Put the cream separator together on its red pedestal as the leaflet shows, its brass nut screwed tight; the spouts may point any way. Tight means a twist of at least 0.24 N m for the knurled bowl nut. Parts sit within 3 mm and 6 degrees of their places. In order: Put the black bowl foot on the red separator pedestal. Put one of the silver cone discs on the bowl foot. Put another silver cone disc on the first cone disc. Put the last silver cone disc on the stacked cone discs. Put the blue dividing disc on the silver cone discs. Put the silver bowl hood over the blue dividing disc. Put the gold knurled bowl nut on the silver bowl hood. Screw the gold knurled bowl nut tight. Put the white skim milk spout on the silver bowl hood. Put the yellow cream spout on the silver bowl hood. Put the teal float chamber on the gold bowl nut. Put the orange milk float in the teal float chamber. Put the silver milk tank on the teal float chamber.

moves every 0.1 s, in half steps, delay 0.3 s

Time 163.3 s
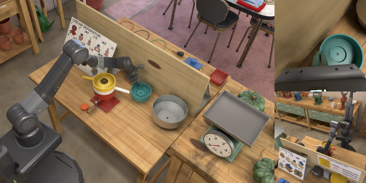C550 R528850555550586504507501400005e436745513

R459398510
R459398510
R458400506
R455404504
R450406500
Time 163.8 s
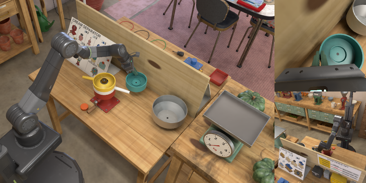C550 R517823558551586505507501400005e422727506

R443410496
R430422489500498500500
R421436479
R413462465498498501500
R408490456498498501500
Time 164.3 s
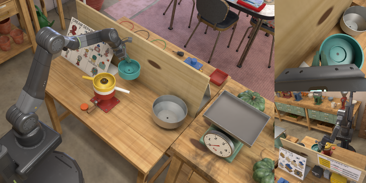C550 R504798558551586505507501400005e408715497

R409512451498496501500
R415522450
R429524456498498501500
R444522466498498501500
R465516479
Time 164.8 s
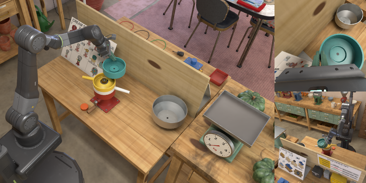C550 R483793549551586506510501400005e395706486

R482510488
R493506496
R497502497
hold
hold
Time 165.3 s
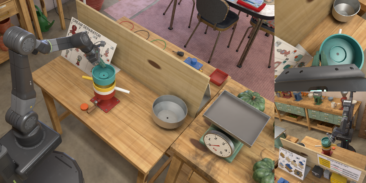C550 R470798542550586506511500401005e388702479

hold
hold
R499498498
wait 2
R501508496502500499500
R503518495
R501520496502500499500
R499518498
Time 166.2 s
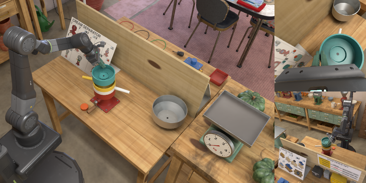C550 R470799542550586506511500401005e388702479

R499514498
R499512498
hold
R498500499
hold
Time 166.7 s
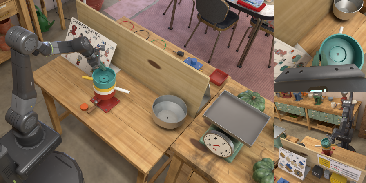C550 R471804541550586507511502401005e389703480

hold
R499500498500500500515
hold
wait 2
R498496501
R498482501
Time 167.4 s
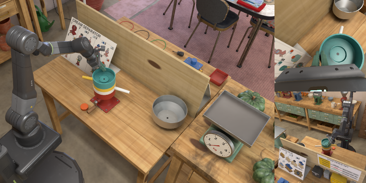C550 R470805541550586507511501401015e390703481

R498466499
R495456495
R490456493500502500540
R475468478500504500540
R455482459501510502540
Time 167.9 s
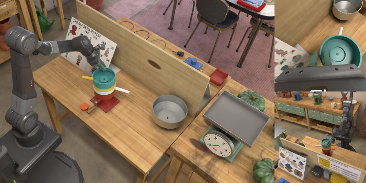C550 R470802541550586507511501401020e389703479

R439492438499514504540
R429498427499518504526
R425510420499520504500
R426524421499520504500
R437548433497516505500
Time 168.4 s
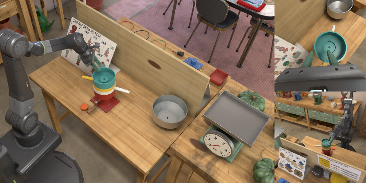C550 R461795533550587504505502400058e381699469

R449572446497514505500
R464592460499510502500
R474600474501506502500
R485604484501504502500
R493606491
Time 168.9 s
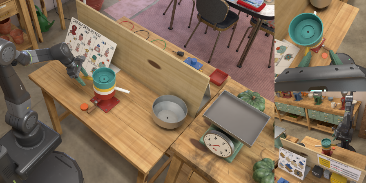C550 R444804514546588495488500401063e374698458

R497606497500502500500
R499602498
R498588499
R498568499
R498544501
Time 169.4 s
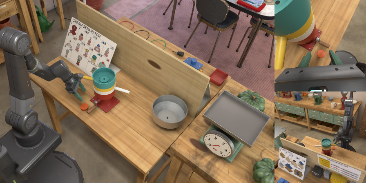C550 R440833510546589493484500401063e385702479

R500524500
R499510498501498502500
hold
hold
hold
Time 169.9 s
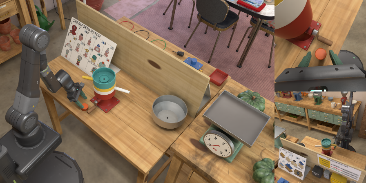C550 R440849510546589493484500401063e399710494

hold
hold
R500514500
R500528500
R500532500
R500528500
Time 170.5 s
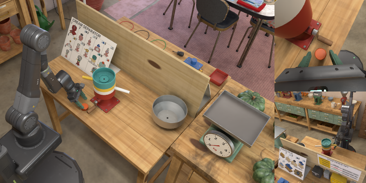C550 R440850510545589493485500401063e399710494

R500524500
R498518501
R498508499
hold
hold
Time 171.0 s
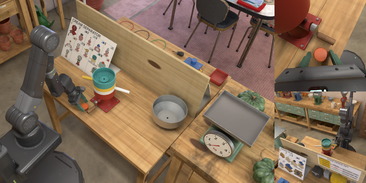C550 R440858510545589493485500401063e407716500

R499500498500500500475
hold
R500500500
hold
hold
hold
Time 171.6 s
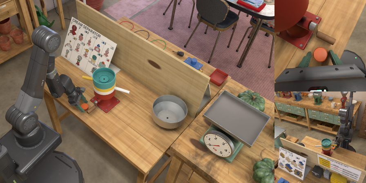C550 R440858510545589493485500401063e408717501

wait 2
R499482498
R500460500
R500432500
R500410500499500498500
R499396498
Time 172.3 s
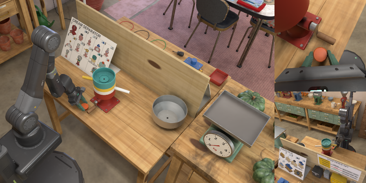C550 R440856510545589493485500401048e404714498

R498390499
R498388499
R498388499
R502388499
R507388504498498501500
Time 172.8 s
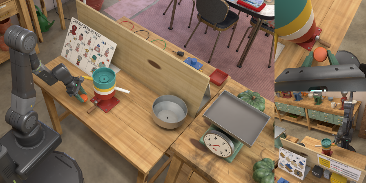C550 R440833510546589494485501401048e385702479

R519390509500496500500
R533396513500494500500
R550416523500490500500
R568440533499484498500
R585474542499480498500
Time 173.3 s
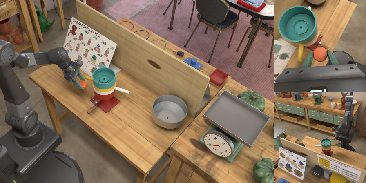C550 R442803511545589495487501401048e372697454

R594502544499478498500
R584516540499480498500
R567516531499484498500
R541514519501490498500
R521512509502494499500
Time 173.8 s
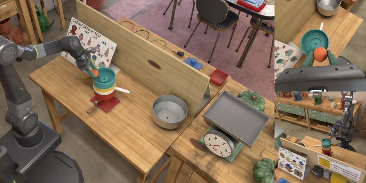C550 R463791521545589502504500400048e380698464

R507506502
hold
hold
hold
hold
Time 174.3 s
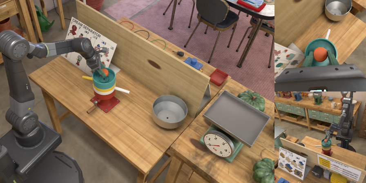C550 R471795525545589506511500401048e384700468

R498512499
R498526499
R499532498
R499534498
R498528499
R498520499
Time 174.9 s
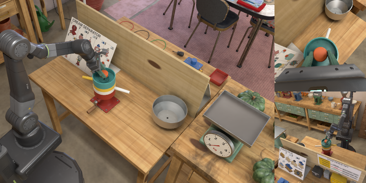C550 R471798525545589505511500401048e385700469

R499514498
R499512498
hold
hold
hold
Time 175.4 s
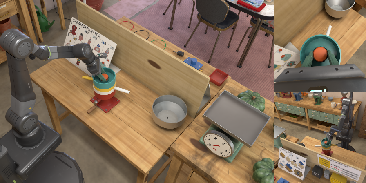C550 R471805525545589505511500401048e388701472

R498500501500500500512
hold
hold
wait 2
R499498498
R499490498
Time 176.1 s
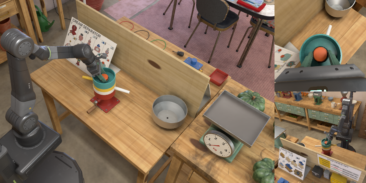C550 R471805525545589505511500401060e388701472

R499474498
R500462500
R502456499
R513462494
R530476483499504498500
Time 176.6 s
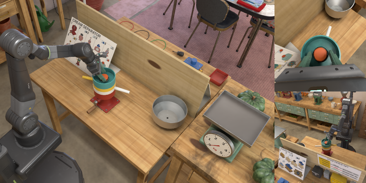C550 R471801525545589506511500401060e386700470

R553488466499510498464
R574494452501512498500
R585498442501514498500
R589500439499514496500
R589502439499514496500
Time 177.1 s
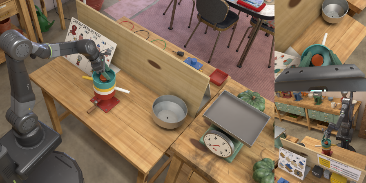C550 R480795520546589503507500400060e387700469

R588502437499516496500
R588502435499516496500
R588504437499514496500
R588504437499514496500
R588506437499516496500
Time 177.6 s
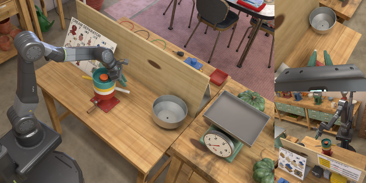C550 R504795504548588497493501400024e399703471

R587512440499516496500
R587520442499514496500
R586528444499512496500
R583538447499510496500
R580548452499508498500
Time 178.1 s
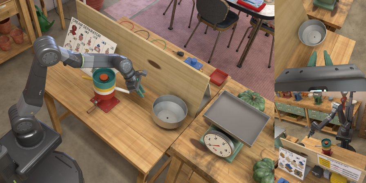C550 R531799485549586489478500402024e420711472

R575556458499508498500
R571564463499506498500
R566572469499504498500
R555570474
R543560483499502498500
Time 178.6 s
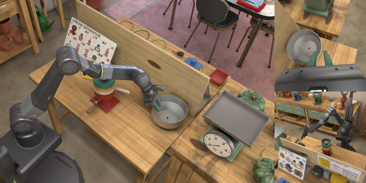C550 R553813473549586485471500404024e440725472

R528544490
R515528494
R505512496
hold
R498500501
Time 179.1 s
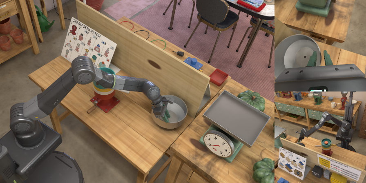C550 R564828468549586484469500405024e452737472

R498498501
hold
hold
hold
R498498499
hold
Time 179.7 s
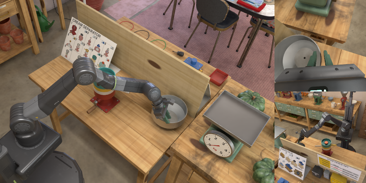C550 R565829468549586484469500405024e453738472

R496498499
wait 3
R496508499
R496520499
R498526499
R498528499
R496528499
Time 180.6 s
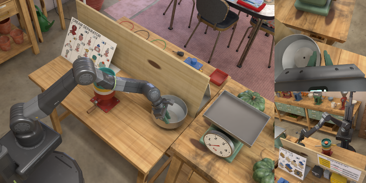C550 R564830468549586484469500405024e453738472

R496526501
R498526501
R498526501
R498522499
R498514499
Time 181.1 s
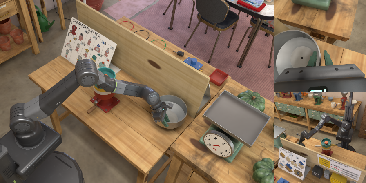C550 R564839468549586484469500405024e456742473

R498506499
hold
hold
R498498501499500498476
hold
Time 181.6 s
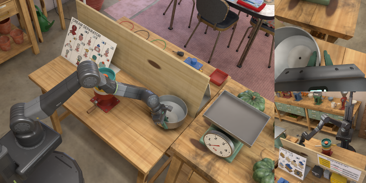C550 R564843468549586484469500405024e457744473

hold
hold
hold
hold
hold
hold
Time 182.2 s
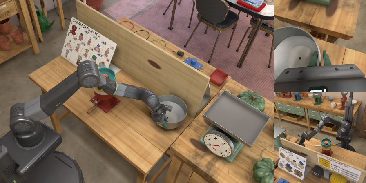C550 R564843468550585484469500405007e457744473

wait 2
R498482499
R498460501
R499428502
R496404501
R496390501
R496388501
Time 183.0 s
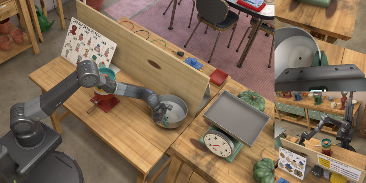C550 R564840468549585483469499405006e456742473

R492388502
R483388505503498497500
R470392511503496497500
R456396515502496499500
R441408521502494499500
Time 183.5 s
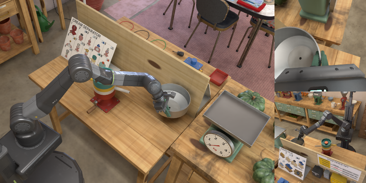C550 R563813468549585483469499405006e448732471

R428420525502490499500
R415434529502488499500
R407448533502488499500
R402462534502488499500
R398474535502486501500
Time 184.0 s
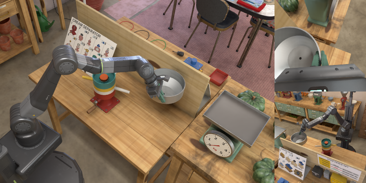C550 R549786474551585487477499403006e427715469

R394480537504486501500
R394482537504486499500
R394482537502486499500
R395482539502486501500
R395484539502486501500
